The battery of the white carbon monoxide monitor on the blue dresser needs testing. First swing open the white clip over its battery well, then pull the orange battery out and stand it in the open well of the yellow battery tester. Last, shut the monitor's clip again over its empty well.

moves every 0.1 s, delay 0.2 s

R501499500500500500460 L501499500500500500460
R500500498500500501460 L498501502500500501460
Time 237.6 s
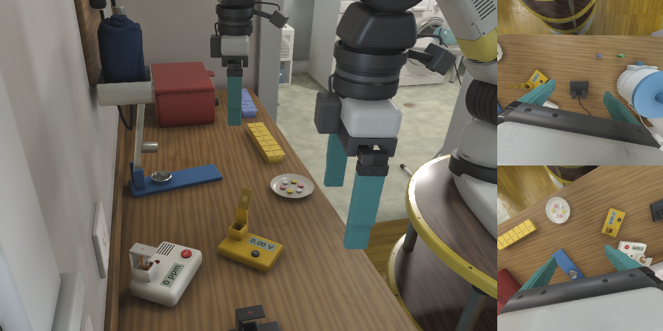C531 R494584442500600500502500400110e580501459 L529577351500600500502500400110e614487362

R499502494499499503460 L494503504500501501460
R497505488499497506460 L486506507500503502500
R495509481498496509460 L476509510501504504460
R491512473497495512460 L466514514501505505460
R488515467497494515460 L458518518501506507500
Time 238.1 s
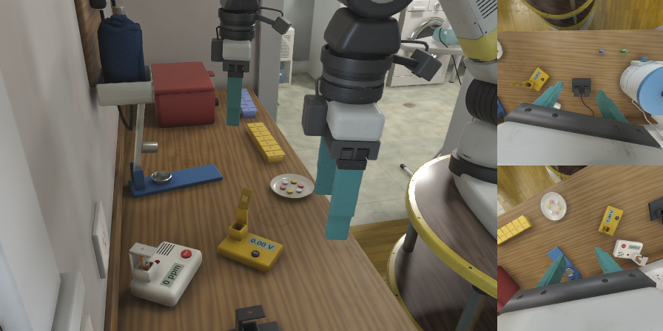C531 R492587437492600498506499400048e582500459 L522580354497600501498501400060e609488362

R487518462497492518471 L452521520501507508500
R486521458496491520500 L450522521501507508500
R485522457495491521500 L450524522502507508500
R486523458495491521500 L451525522502507509500
R488524460496492520500 L453527520501507509500
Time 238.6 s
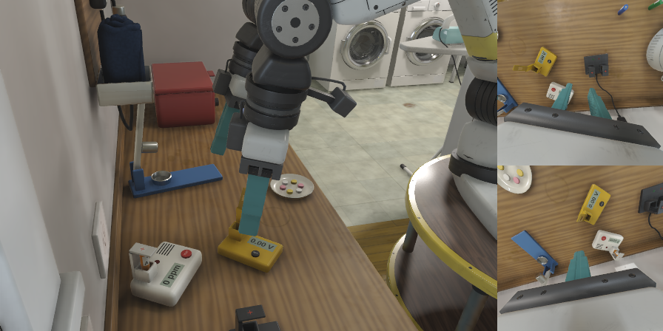C531 R484598415461591487521496402000e585498454 L496592364485599504485502401038e590497362

R489524464496492519500 L455528519501507509500
R491522469496493517500 L459527517501507508500
R493520474497494514500 L465525515501506507500
R495516479498495512500 L472521513501505506500
R496513485498496510500 L478517510501504505500
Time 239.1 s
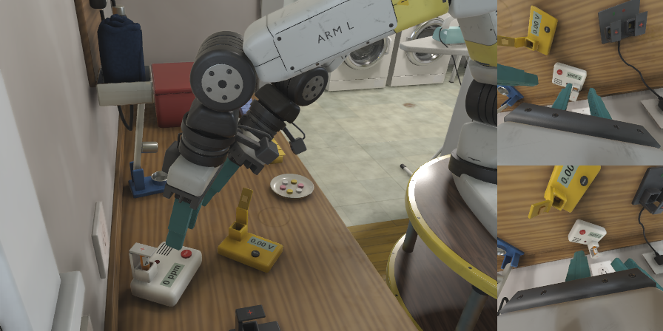C531 R479610397438574475535497406000e584500442 L473606373473596508473501404038e576508363

R497509490498497507500 L485512507
R498505494499498505500 L491507505500501503500
R500502497 L496502503500501502500
hold
hold
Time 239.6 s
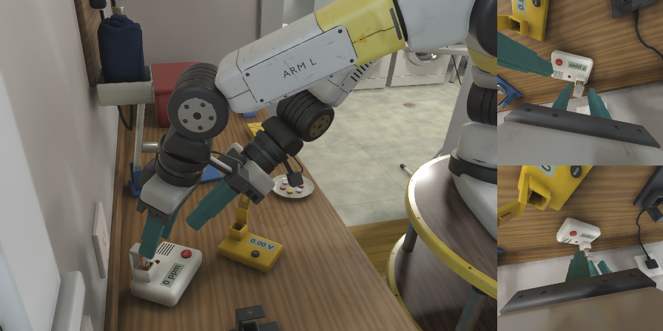C531 R477616390430564468541500409000e582506428 L464614377468594511468500405038e568516364

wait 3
L502498501
R502499501
hold
R501499501
hold
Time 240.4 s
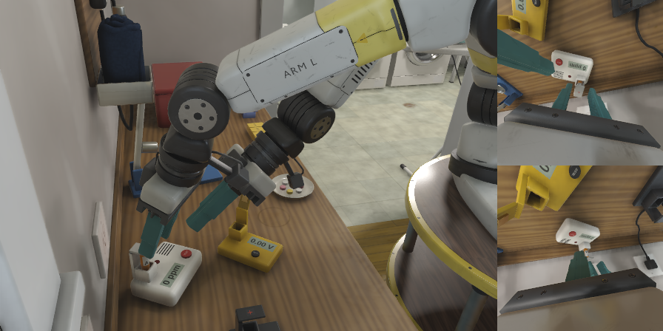C531 R477616390430564469541500409000e582506427 L464613377468594511468500405038e568516364

R500500500 L501500501
R498503499 L501501501
R493507498 L501503501
R486513494 L501504501
R481518492 L501505501
R479520491 L501506500
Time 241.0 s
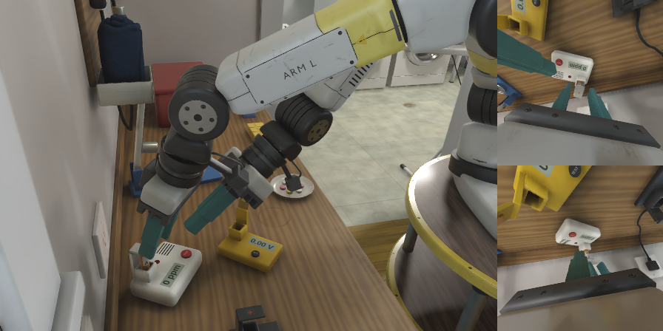C531 R474618389430564469541500409000e578510426 L464615377468594511468500405038e567516364

R481519493 L501506500
R489517495 L501506501
R496514498 L502506501
R500511500 L502505501
R502510501 L501503500
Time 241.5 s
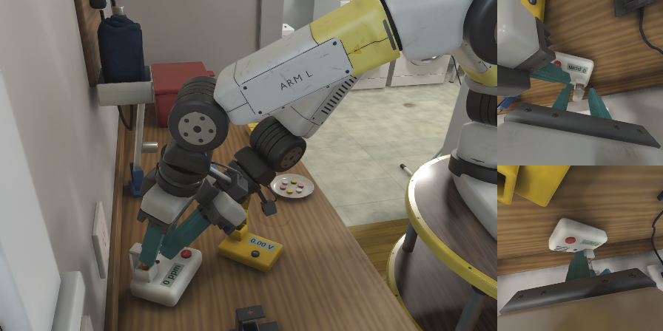C531 R465629385430565469541500409000e570520422 L463619377468594511468500405038e566517364

R503510502 L501502501
R504515502 L501502501
R505518503 L501502501
R506520504 L500501500
R505521504 L500500500500500500478
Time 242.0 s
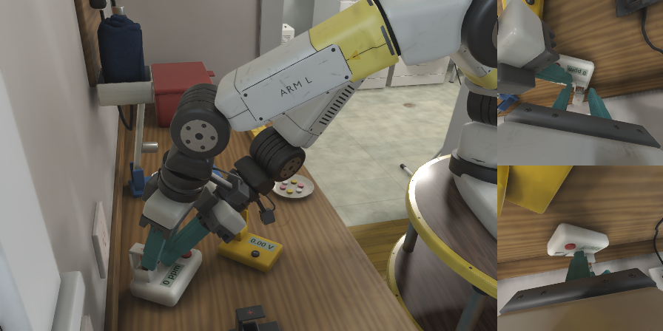C531 R465631385428562467541500409000e569522420 L464620377468594511468500405038e565518364

hold
hold
hold
hold
hold
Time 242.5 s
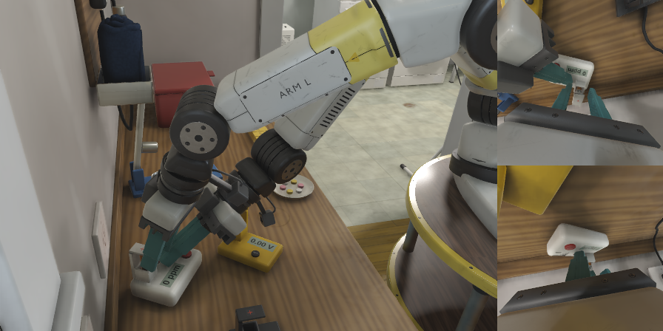C531 R464631385428561467541500409000e569522420 L464621377468594511468500405022e565519363

hold
L501498501500500500493
L501495501
L500493502500500500504
L499490502
L498488502
L497485503501500502509
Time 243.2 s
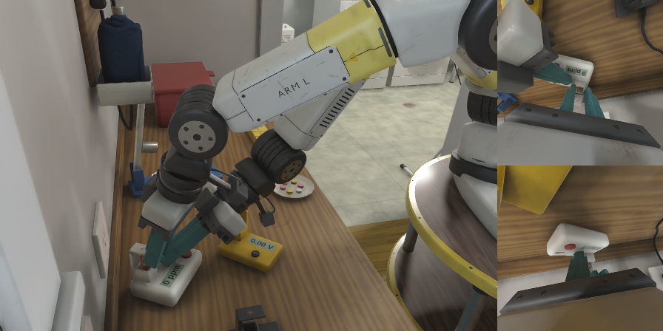C531 R464631385427561467541500409000e569522420 L464621377469594510468500405021e565519364

L496484503
L497490503
L495490503
L493489504
L490490505
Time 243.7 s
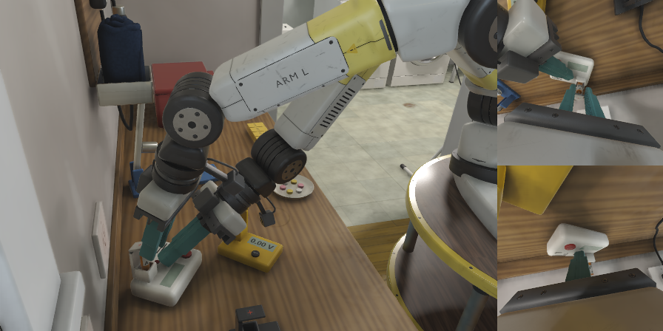C531 R464631385428561467541500409000e569522420 L462616377468594511468500405022e565519365

L486489507
L484492508
L484495507
L486498507
L490499505500500502510
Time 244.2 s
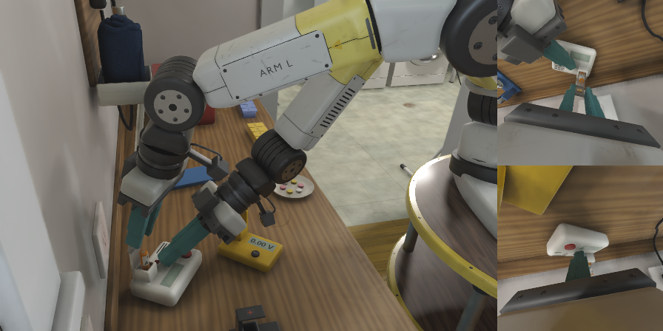C531 R464631385428561467541500409000e569522420 L455612379469594511468500405022e561524367

L494499504
L497498503501500501500
hold
hold
hold
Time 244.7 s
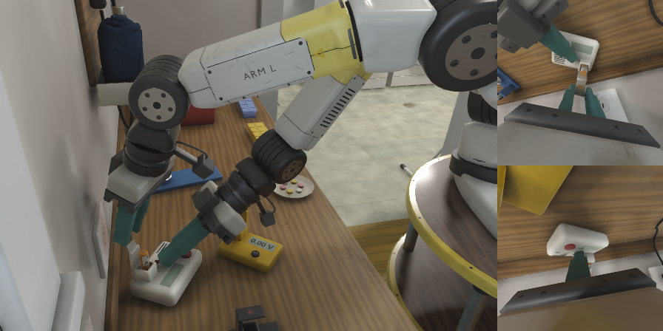C531 R464631385428561467541500409000e569522420 L451612381468594511468500405032e559526368

hold
hold
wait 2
L501499499
hold
hold
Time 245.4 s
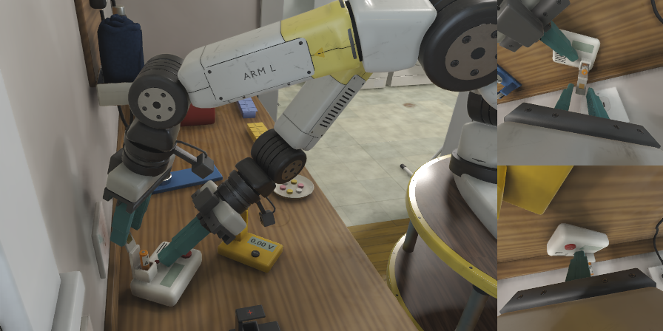C531 R464631385428561467541500409000e569522420 L451612381468594511468500405032e559526368

L501500500
L504503499499500499500
L509507497499500498500
L515512496499500496500
L518517494498500495500
L515520495498500496500
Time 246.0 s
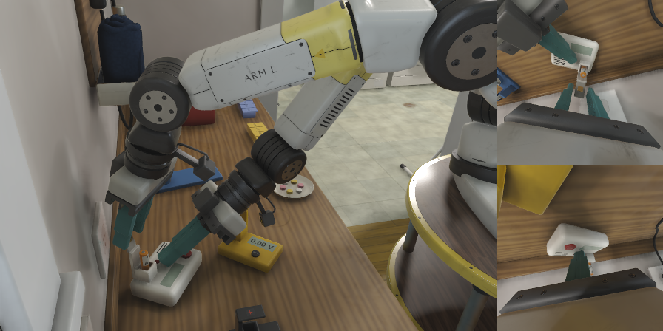C531 R464631385428561467541500409000e569522420 L454614380470595510468500405032e559526367

L509520497499500497500
L504516499
L501509500
L501504500
hold
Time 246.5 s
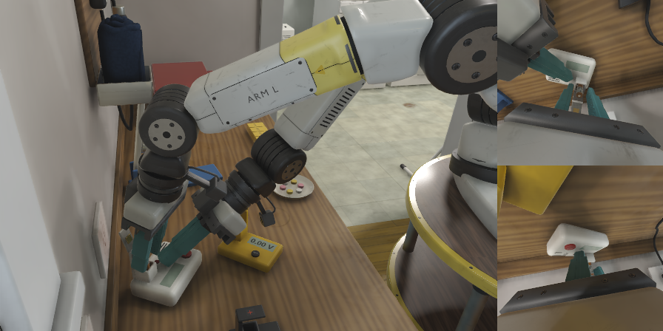C531 R464631385428561467541500409000e569522420 L459624378475597508468500405032e558527367

hold
L501499501500500500468
hold
hold
hold
hold
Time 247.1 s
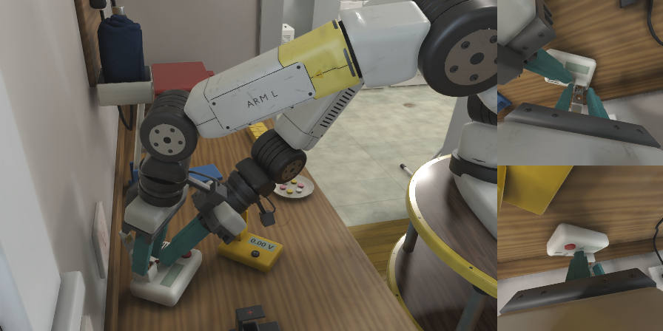C531 R464631385428561467541500409000e569522420 L459625378475597508468500405028e558528367

hold
L501499500
L501495500
L501491500
L501487500
L501484500
L501482500
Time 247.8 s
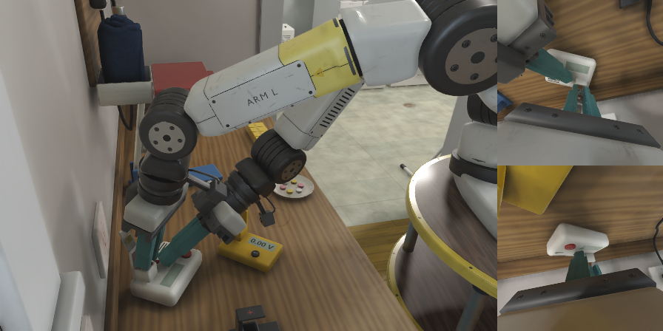C531 R464631385428561467541500409000e569522420 L459624378476597509468500405012e558527367

L501483500
L501488501
L501492501
L501495501
hold
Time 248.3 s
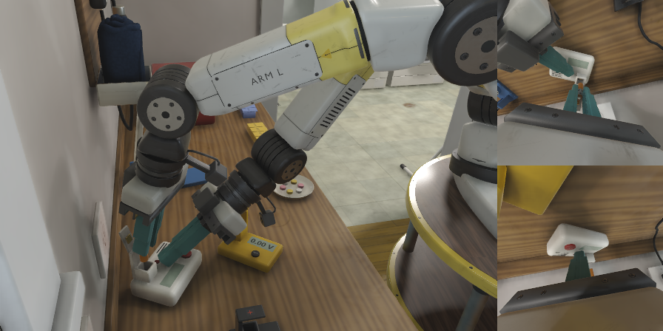C531 R464631385428561467541500409000e569522420 L459616378475597508468500405012e560524367

L501501500
L501501500
R506520503
R506516503
R505511502
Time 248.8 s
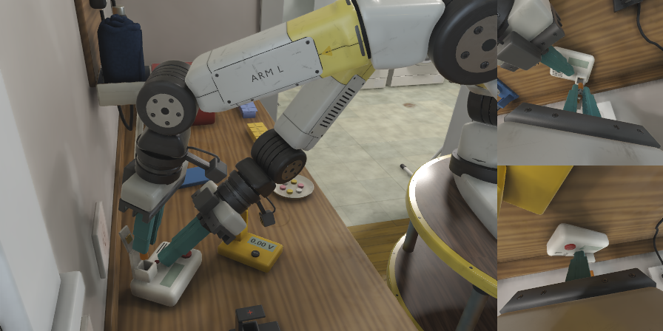C531 R464631385428561467541500409000e569522420 L459615378475597508468500405012e560524367

R503501502 L503499502500503500500
R503491503 L506499505500506500500
R509480505 L510499508500510500500
R519474508 L514499511500514500500
R525474516 L518499514500518500500
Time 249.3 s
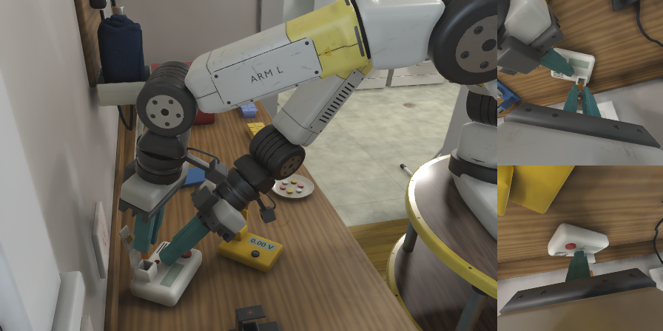C531 R465629386430564469541500409000e571517423 L460616379476597510462500408012e561523366

R524475525 L520500516500522500500
R520480535e513479525 L522501518500525500500
R516486543e508483531 L524502519500526500500
R513489547 L525501520500527500500
R512490548 L525500520500527500500
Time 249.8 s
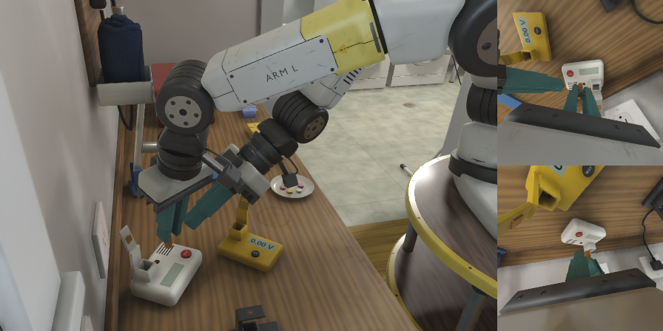C531 R476616399430564469541500409000e581504435 L470616388482597518429500430012e565519362

R512490548 L525501519500527500500
R512490547 L525501519500527500500
R511491543 L524501519500527500500
R510492539 L524501518500526499500
R508493531 L522501516501524499500
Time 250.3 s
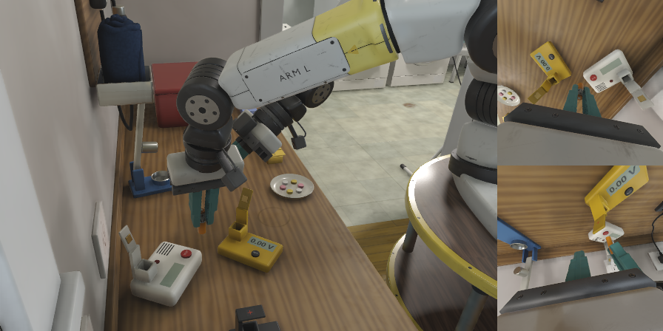C531 R482611425430564469541500409000e585498456 L483617399493597525403499475012e567518359

R507495524 L520501514500522500500
R505496516 L517501511500519500500
R503498510 L515501510500515500500
L512503507500511500500
R501499501 L509503506500509500500
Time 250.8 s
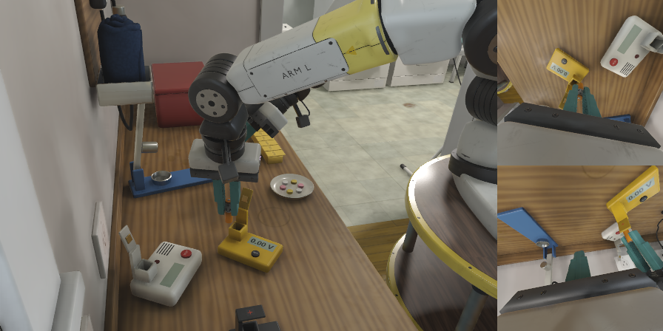C531 R485608439430564469541500409000e589496466 L494618407504597525401500517012e567519358

L505504503
L502505501500501500500
L501503500
hold
hold
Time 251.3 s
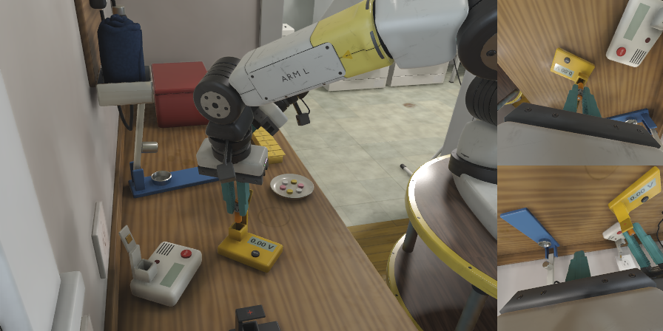C531 R485608440430564469541500409000e589496466 L496621409507597525404500528012e566520358

L501499500
hold
hold
R502499499
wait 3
L501503500
L501507500
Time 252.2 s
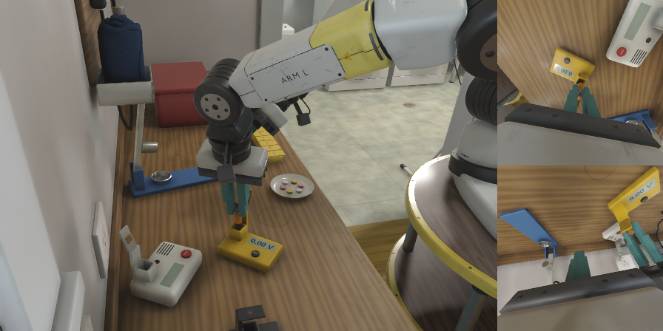C531 R485608439430564469541500409000e589496466 L496621409507597525404500527012e566520358

L501509499
L501510499
L502510500
L502509500
L501508500
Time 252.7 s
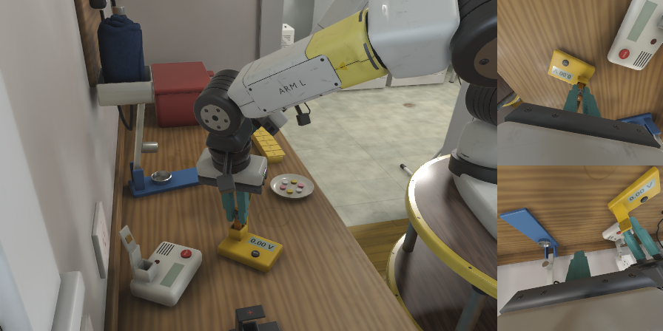C531 R485608440430564469541500409000e589496466 L497626409507597525404500527012e564522358

L500506500
L501503500
hold
hold
L501499500
hold
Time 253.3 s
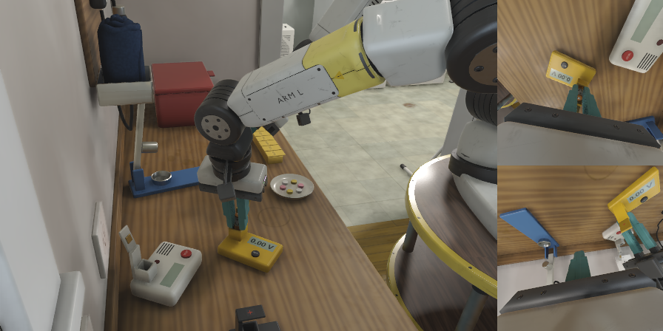C531 R485608440430564469541500409000e589496466 L496629409507597525404500527012e563523358

hold
R501499500
L501499500500500500516
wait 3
L501498500
L501495500
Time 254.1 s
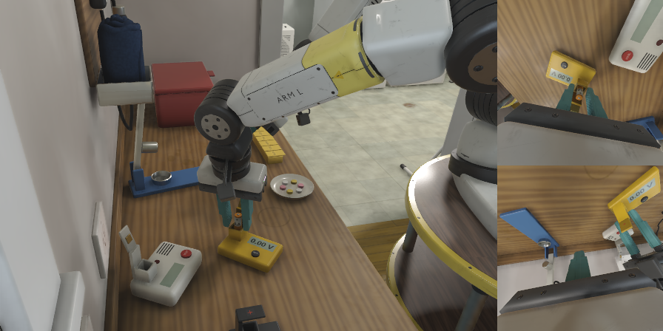C531 R485608440430564469541500409000e589496466 L496628409507597525404500527028e563523358

L501490500
L501484500
L498481499500497500500
L494483496501493500500
R501500498 L490486493501489500500
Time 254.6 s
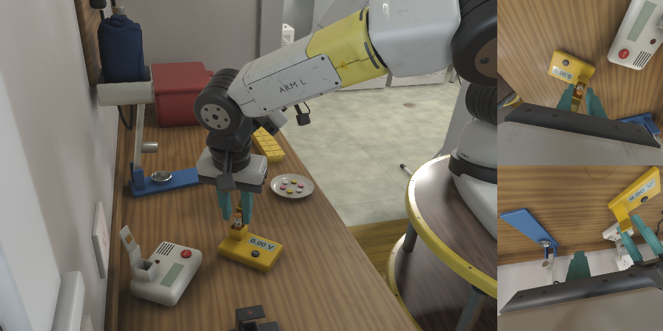C531 R485608440430564469541500409000e589496466 L496622409506597525403500526028e565520358

R500500494 L485489490501484501500
R499501487 L480491488501480501500
R497503477 L476492485501476501500
R495504468 L475492484502474501500
R493505460 L474491483502473501500
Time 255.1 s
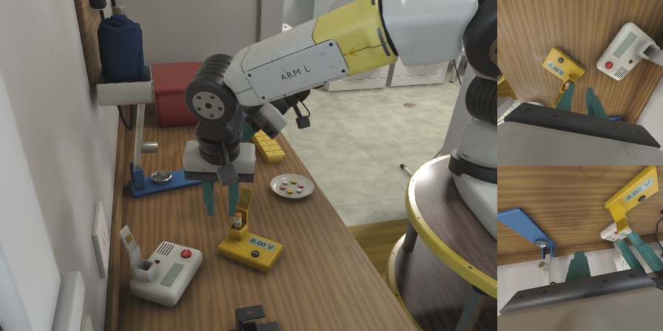C531 R484609434430564469541500409000e587496462 L486617402497596527400499493028e567519358

R492506455 L473491483501472501500
R493507453 L473491484501472501500
R493506453 L474492483501473501500
R492506453 L474492482502473501500
R491507455 L475491483502473501500
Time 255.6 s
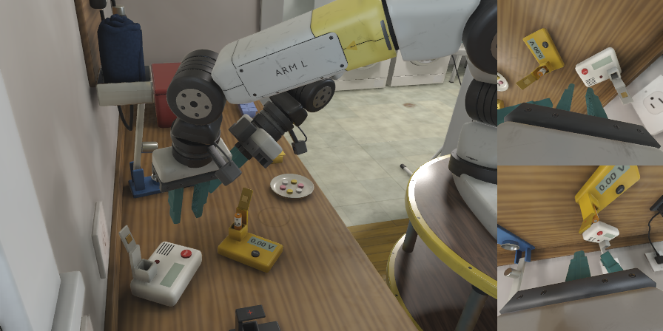C531 R480613409430564469541500409000e583500444 L471612393482595524418499443028e566519360

R489510460 L477492484501475502500
R486513468 L479492487501478502500
R484516478 L482493488501481501500
R483518486 L485494490500483500500
R484517491 L488496491500486500500
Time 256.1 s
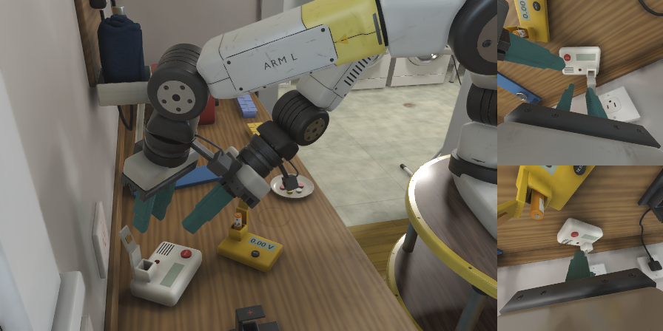C531 R473620389430565469541500409000e577510427 L458608384470594516451500413028e564520365

R487513494 L491496494500490501500
R492508497 L495496495500493501500
R496504499 L498498498500496501500
L499499500
hold
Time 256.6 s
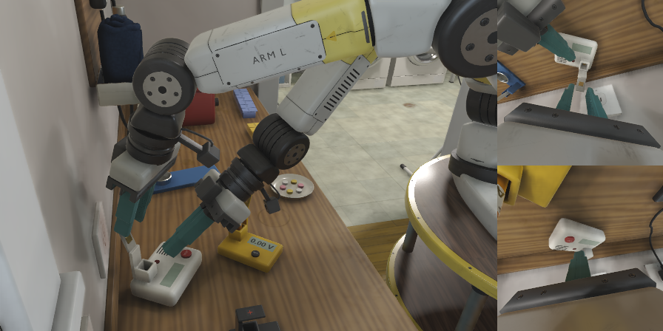C531 R466626385430564469541500409000e571517424 L453607380467594511468500405028e562522367

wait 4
R501499501 L502499501
hold
hold
R499502500 L500501502
R497507499 L499503502
R498510500 L499506502
R500511501 L499507501
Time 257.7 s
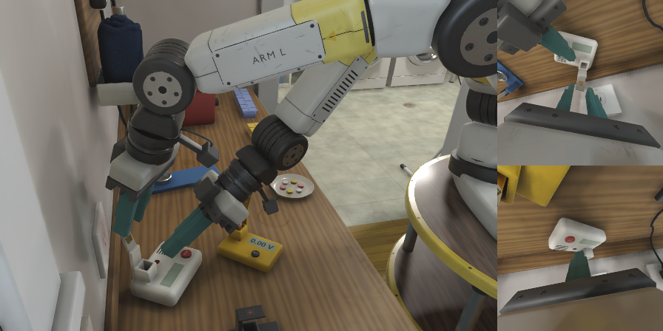C531 R466627385430564469541500409000e571517424 L453607380467594511468500405028e562522368

R502511501e495510492 L499506502
R502511501 L499505501
R504514502 L499504501
R504517503 L499504501
hold
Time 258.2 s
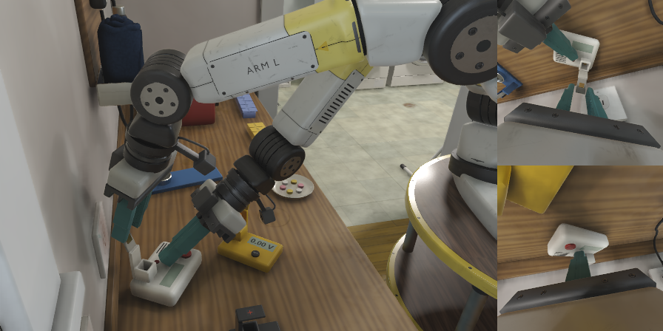C531 R465631385429563468541500409000e569521421 L452611381467594511468500405028e560525368

L500501501
L500500501500500500492
hold
hold
hold
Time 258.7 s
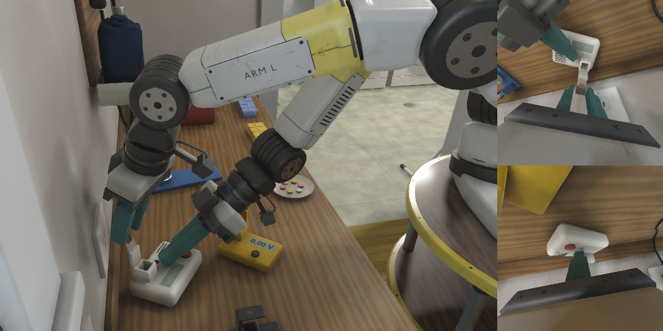C531 R465631385428561467541500409000e569522421 L451612381467594511468500405028e559526368

hold
L502499501500500500497
hold
L504498500
L507497499500500500496
L512497497500500499508
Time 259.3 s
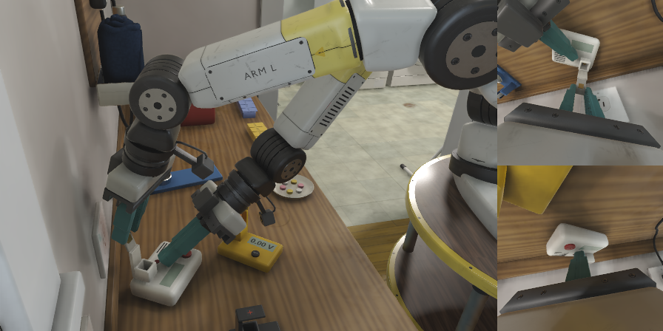C531 R464631385428561467541500409000e569522421 L451612381467594511468500405021e559525368

L517498495
L519500494
L520503493
L519509493
L517515494
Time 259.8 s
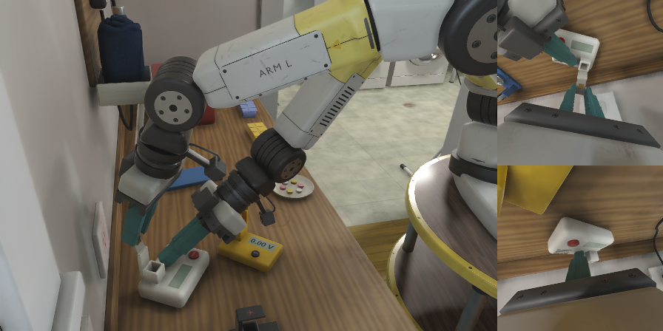C531 R465631385428561467541500409000e569522421 L457612379466593511469500405022e564519366

L513521496
L509523497499500498504
L507524498
L504525499
L501521500
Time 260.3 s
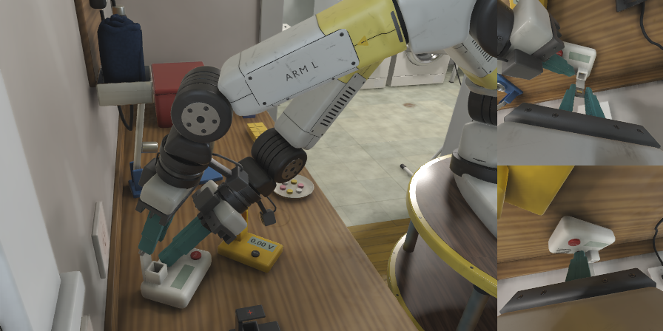C531 R465631385428561467541500409000e569522421 L463614377464593511468500405022e567516364

R505517503 L501517501
L501517501
L500517501
hold
L499512502
